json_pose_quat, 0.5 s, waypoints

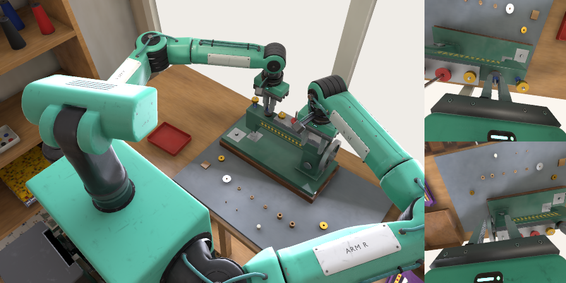R 588 -144 304, 0 0 -100, -2 100 0, 44. L 681 79 252, 0 1 -100, -1 100 1, 13. Base. Camera -33 -382 1068, 44 47 -76, 68 -73 -6
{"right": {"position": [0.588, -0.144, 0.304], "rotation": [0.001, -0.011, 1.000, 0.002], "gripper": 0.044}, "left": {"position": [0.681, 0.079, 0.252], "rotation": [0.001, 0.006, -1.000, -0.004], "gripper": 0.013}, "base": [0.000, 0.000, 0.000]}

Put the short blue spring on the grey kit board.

{"right": {"position": [0.591, -0.138, 0.329]}, "left": {"position": [0.680, 0.079, 0.294], "rotation": [0.000, 0.006, -1.000, -0.004], "gripper": 0.008}}
